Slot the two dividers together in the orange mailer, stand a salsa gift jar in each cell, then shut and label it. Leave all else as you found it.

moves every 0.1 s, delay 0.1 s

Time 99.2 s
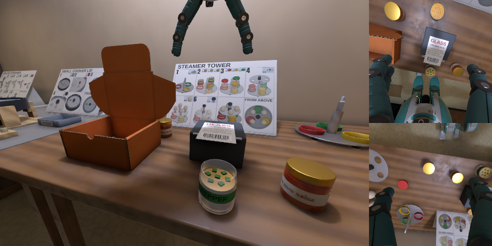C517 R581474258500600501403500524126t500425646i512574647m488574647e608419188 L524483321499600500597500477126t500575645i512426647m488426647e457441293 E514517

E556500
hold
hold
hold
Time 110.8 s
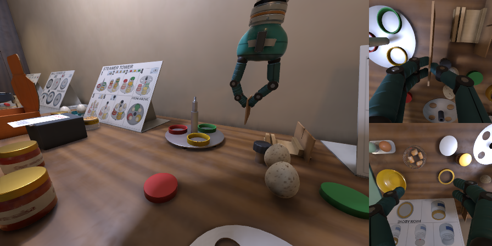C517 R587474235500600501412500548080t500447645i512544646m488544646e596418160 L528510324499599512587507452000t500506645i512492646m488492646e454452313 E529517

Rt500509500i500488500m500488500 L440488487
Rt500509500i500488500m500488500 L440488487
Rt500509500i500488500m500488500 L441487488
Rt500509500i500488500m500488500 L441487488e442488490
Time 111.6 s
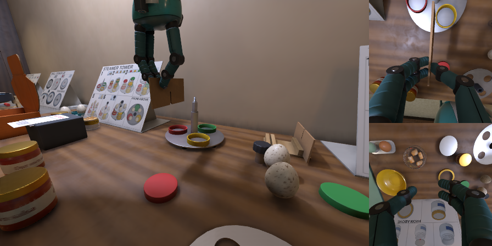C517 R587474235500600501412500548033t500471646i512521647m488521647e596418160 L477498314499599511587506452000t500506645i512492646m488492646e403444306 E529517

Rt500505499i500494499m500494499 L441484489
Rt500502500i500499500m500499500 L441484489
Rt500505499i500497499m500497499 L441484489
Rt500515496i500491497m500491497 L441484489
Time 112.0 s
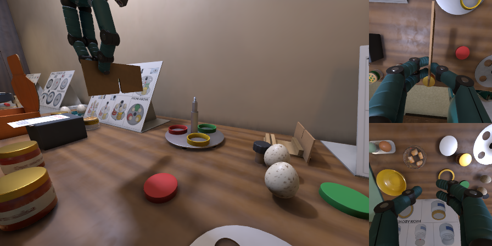C517 R587474235500600501412500548023t500477645i512518646m488518646e596418160 L452491309499599511587507452000t500506645i512492646m488492646e380443288 E529517

Rt500501500i500501500m500501500 L442484489
Rt500498501 L449486490
Ri500506502m500506502 L458488492e478507460
Rt500498501 L474493495
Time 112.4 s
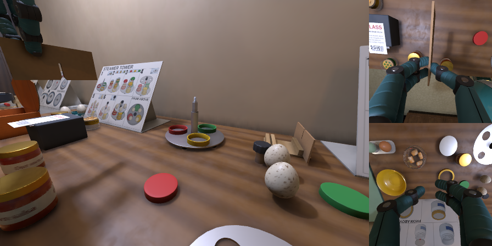C517 R587474235501600501412500548020t500480645i512518646m488518646e596418160 L430485304499599511587506452000t500506645i512492646m488492646e365444266 E529517

hold
L499499500
L501500501500500501500
L500500500
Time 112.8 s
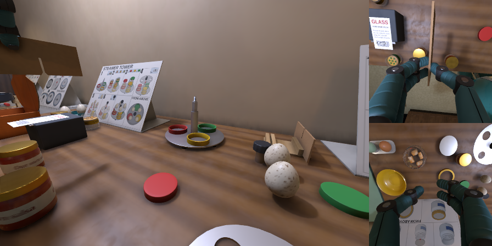C517 R587473235501600501412500548022t500480645i512519647m488519647e596418160 L427484304498599511587507451000t500506645i512492646m488492646e364445264 E529517

L500500500
R502500500501500501500
R505500501503500502500
R508499501505500502500e505508490
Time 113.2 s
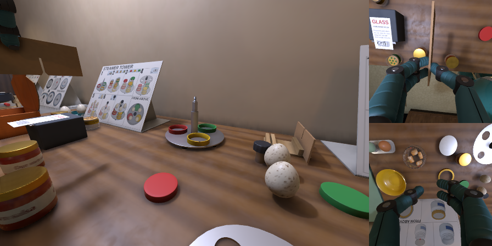C517 R588473235499600503412498548022t500480645i512519647m488519647e597420159 L427484304498599511587507451000t500506645i512492646m488492646e364445264 E529517

R510499501507500503500e507511487
R511500502509500504500e510516486
R513501504510500505500e512520485
R514503505511499506500e514525486
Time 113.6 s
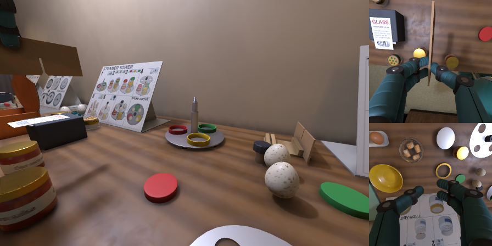C517 R593474236493599515413487547022t500480645i512519647m488519647e601426154 L427484304498599511587507451000t500506645i512492646m488492646e365445264 E529517

R514503507512497507500e516529487
R513505510513496507500e518534490
R512508512513495506500e519537494
R510510515513492506500e519539500
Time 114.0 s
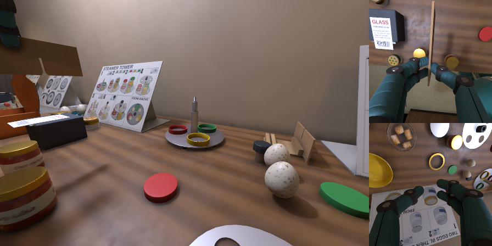C517 R598476241482593533412470538022t500480645i512519647m488519647e608441149 L427484304498599511587507451000t500506645i512492646m488492646e364445264 E529517

R508512518512489505500e518538505
R506515520510487503500e518538514
R502515523509484501500
R500518524507481499500e515533526 Le500500500
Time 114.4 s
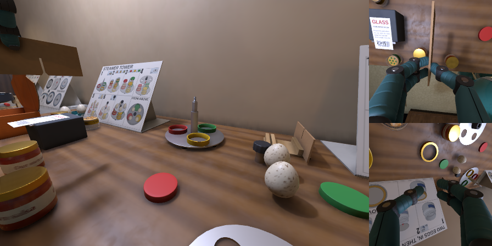C517 R600482249470586542409461514022t500480645i512519647m488519647e616457155 L427484304498599511587507451000t500506645i512492646m488492646e364445264 E529517

R496518526506478496500e513528532
R493519527505476494500e510522535
R489519528504475493500e508519539
R485516529504474491500e505512543
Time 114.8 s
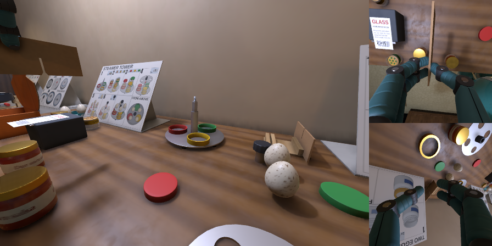C517 R597489261462585536408468479022t500480645i512519647m488519647e620467170 L427484304498599511587507452000t500506645i512492646m488492646e364445264 E529517

R482518529502472490500e502508546
R480512528502472489500e499501545
R480512527501472488500e496497546
R480511525500472487500e493494545
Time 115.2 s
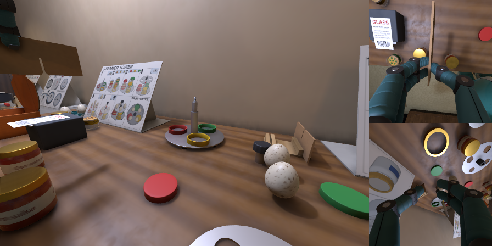C517 R589496273464591522421483441022t500480645i512519647m488519647e620469191 L427484304498599511587507451000t500506645i512492646m488492646e365445264 E529517

R482506522500473486500e491489542
R484505519499475485500e489487538
R486504517498476486500e488485535
R488499515498478486500e486482531
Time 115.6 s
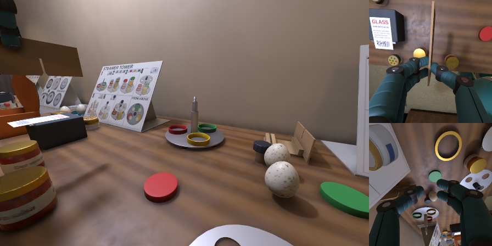C517 R582498281478597509447496415022t500480645i512519647m488519647e616463208 L427484304498599511587507452000t500506645i512492646m488492646e364445264 E529517

R491500513497481487500e486485529
R493497511498483488500e487484523
R494499509498485489500e489487519
R496496507498488491500e489487515
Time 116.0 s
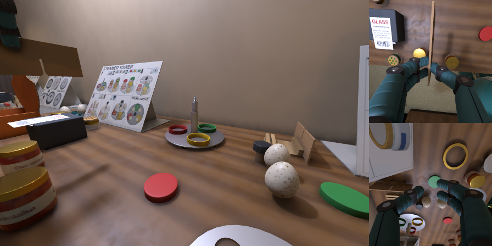C517 R579498286495600501471500404022t500480645i512519647m488519647e610457218 L427484304498599511587507451000t500506645i512492646m488492646e364445264 E529517

R497497505498491493500e491490512
R498496504499494495500e493492508
R499500502499496497500e496496506
hold
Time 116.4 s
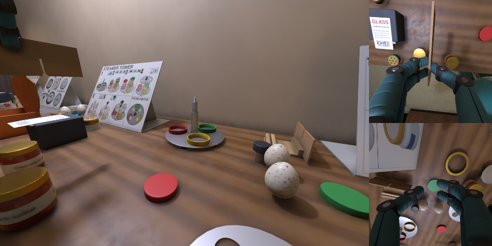C517 R578497288504600498481499402022t500480645i512519647m488519647e607453222 L427484304498599511587507451000t500506645i512492646m488492646e364445264 E529517

hold
hold
R500500500
R500500500500501500500
R499501503500512500500
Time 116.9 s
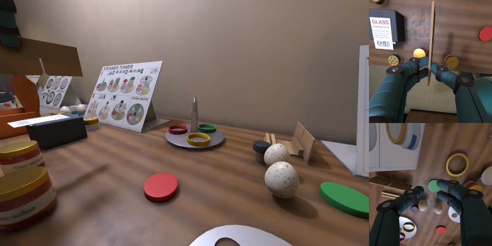C517 R578497288504600498481499402022t500480645i512519647m488519647e607453222 L427484304498599511587507451000t500506645i512492646m488492646e364445264 E529517

R498503506500525499500
R498504507500532499500
R498503507500533499500
R498503507500533499500 Lt500477487i500520490m500520490
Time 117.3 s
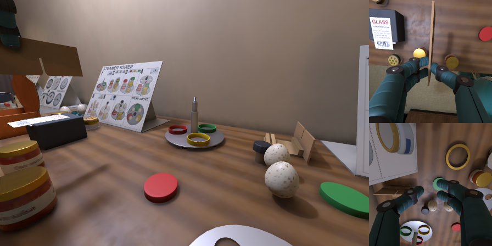C517 R578498290504600497447500415022t500480645i512519647m488519647e605454225 L427484304498599511587507452000t500506645i512492646m488492646e364445264 E529517

R497503507500534499500
R497503508500534499500e494497507
R498503508500533498500e494496506
R498503507500533498500e494497506
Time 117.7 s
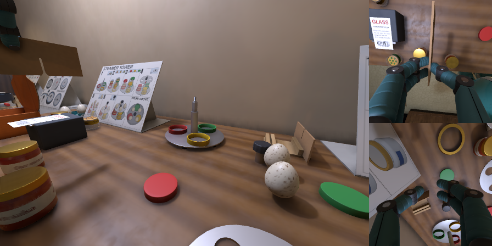C517 R577499293503600496413501451022t500480645i512519647m488519647e603453228 L427484304498599511587507451000t500506645i512492646m488492646e364445264 E529517

R497504507500534498500
R498503507500534498500
R498504508500533498500
R498503508501533498500
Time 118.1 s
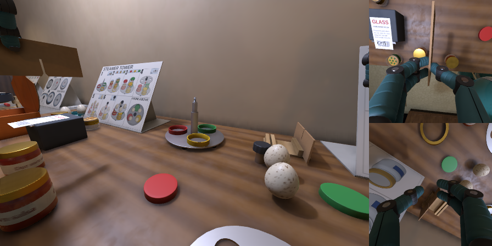C517 R576501296504600494400504499022t500480645i512519647m488519647e600453231 L427484304498599511587507451000t500506645i512492646m488492646e364445264 E529517

R498503507501534498500
R497503507500534498500e494497506
R498503507500533498500
R498503508500533497500
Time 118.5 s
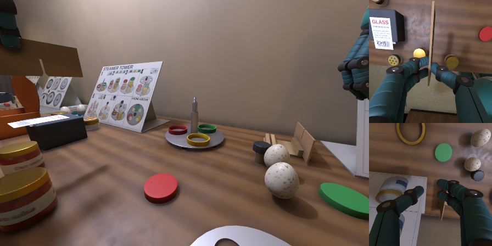C517 R575502300503600493412506547022t500480645i512519647m488519647e598453234 L427484304498599511587507451000t500506645i512492646m488492646e364445264 E529517

R498503508500534497500
R498503508501534497500
R498503507501533497500
R498504508501533497500e493498506
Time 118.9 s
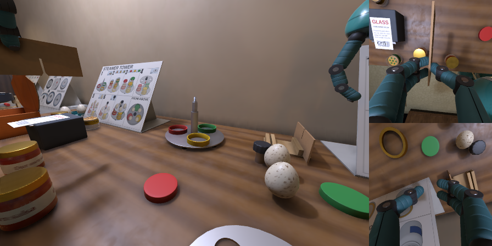C517 R574503303504600492446509584022t500480645i512519647m488519647e595453237 L427484304498599511587507452000t500506645i512492646m488492646e364445264 E529517

R498504508501533497500e493497506
R498503508501533497500
R499504508501534497500
R499503508501534497500
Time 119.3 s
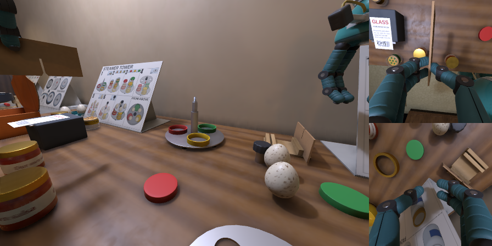C517 R573505306504600492493509599022t500480645i512519647m488519647e592453240 L427484304498599511587507451000t500506645i512492646m488492646e364445264 E529517

R499504508501533497500
R499504508501533497500
R499504509502533497500e492498506
R499504509502533497500
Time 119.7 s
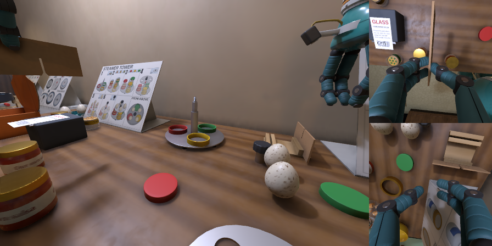C517 R573507310504600491542506591022t500480645i512519647m488519647e588453243 L427484304498599511587507452000t500506645i512492646m488492646e364445264 E529517

R499503509502534497500
R499505509502534497500
R500504509502533497500
R500504509502533497500
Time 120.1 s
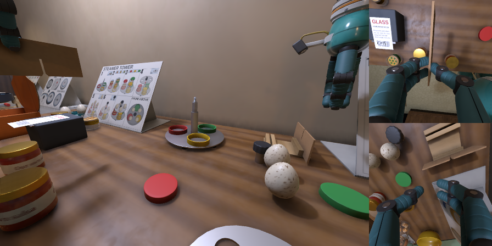C517 R572508314504600493581501559022t500480645i512519647m488519647e585454245 L427484304498599511587507451000t500506645i512492646m488492646e364445264 E529517

R500504510503533497500
R499504510503533497500e492499506
R500504510503534497500e491498506
R500504510503534497500
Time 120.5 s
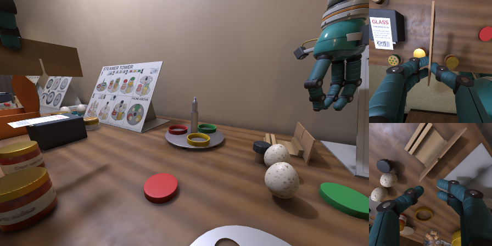C517 R572510318505600494599496514022t500480645i512519647m488519647e581454248 L427484304498599511587507451000t500506645i512492646m488492646e364445264 E529517

R500504510503533498500
R500505509503533498500
R500504509503532498500
R500502506502522499500
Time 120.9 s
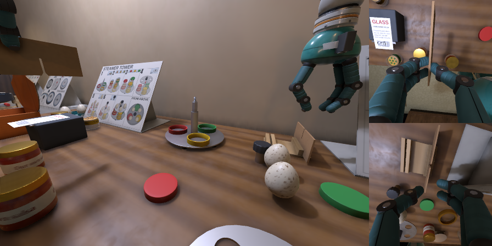C517 R572512322506600496593493464022t500480645i512519647m488519647e577456250 L427484304498599511587507452000t500506645i512492646m488492646e364445264 E529517

R500501503501509499500
hold
R500500500500500500500
hold
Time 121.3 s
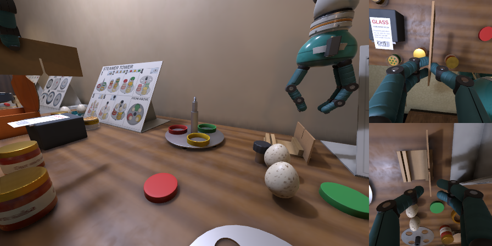C517 R572512323506600497587493451022t500480645i512519647m488519647e577456251 L427484304498599511587507451000t500506645i512492646m488492646e364445264 E529517

R500501500
R500510499
R500522498
R500530498
R500530499e504511500
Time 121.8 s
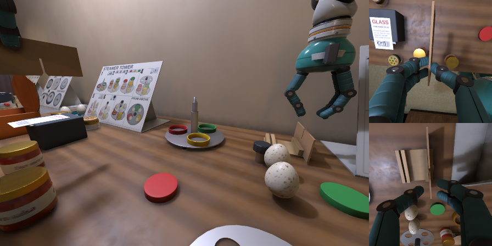C517 R572519323506600497587493452022t500480645i512519647m488519647e578460250 L427484304498599511587507451000t500506645i512492646m488492646e364445264 E529517

R500526499e502509500
R500520500
R500516500
R500515499
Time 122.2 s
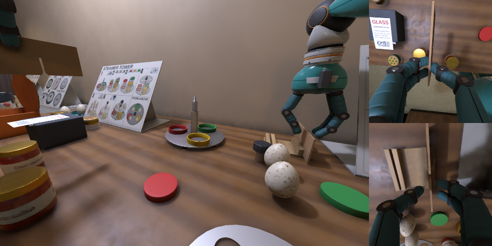C517 R572529323506600497587493452022t500480645i512519647m488519647e579464251 L427484304498599511587507452000t500506645i512492646m488492646e364445264 E529517

R500509500
hold
hold
hold
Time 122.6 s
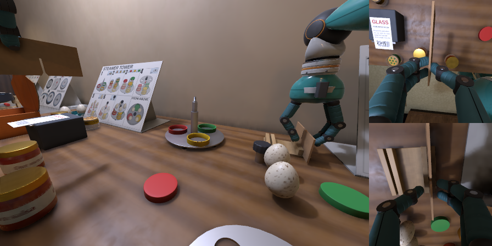C517 R572532323506600497587493452022t500480645i512519647m488519647e579465251 L427484304498599511587507451000t500506645i512492646m488492646e364445264 E529517

Rt500505500i500495500m500495500
hold
Rt500505500i500495500m500495500
R500500500t500505500i500495500m500495500
Rt500505500i500495500m500495500
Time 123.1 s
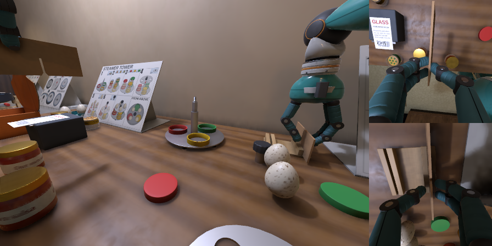C517 R572532323506600497587493452012t500485645i512514647m488514647e579465251 L427484304498599511587507451000t500506645i512492646m488492646e364445264 E529517

Rt500505500i500495500m500495500
Rt500505500i500495500m500495500
Rt500505500i500495500m500495500
Rt500505500i500495500m500495500
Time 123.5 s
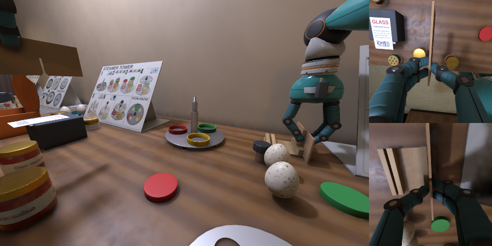C517 R572532323506600497587493452001t500490646i512509647m488509647e579465251 L427484304498599511587507451000t500506645i512492646m488492646e364445264 E529517

Rt500504498i500496498m500496498
Rt500510494i500492495m500492495
Rt500516490i500487493m500487493
Rt500516491i500488494m500488494
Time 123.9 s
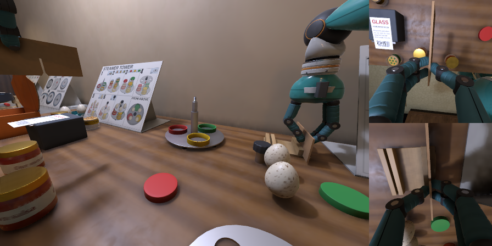C517 R572532323506600497587493452000t500492645i512507646m488507646e579465251 L427484304498599511587507451000t500506645i512492646m488492646e364445264 E529517

R500495500
R500483500
R495474496500496500500
R486472486500485501500
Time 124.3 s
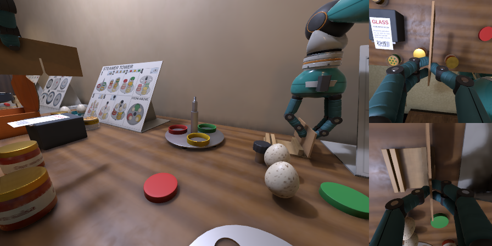C517 R572526322506600497588493454000t500492644i512507646m488507646e580462250 L427484304498599511587507451000t500506645i512492646m488492646e364445264 E529517

R477474477500476501500
R473478472500471501500e521479482
R470482470500468501500e517481484
R470484469500468501500
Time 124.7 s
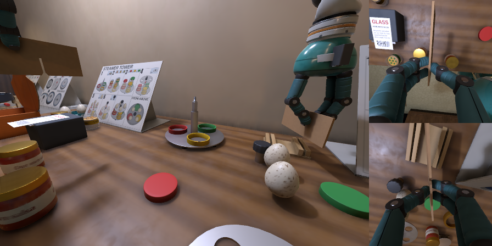C517 R560516311506600500600494493000t500492644i512507646m488507646e588453243 L427484304498599511587507451000t500506645i512492646m488492646e364445264 E529517

R469483469500468501500
R469486468500468501500
R469487467500468501500
R468488466500468500500e504489492
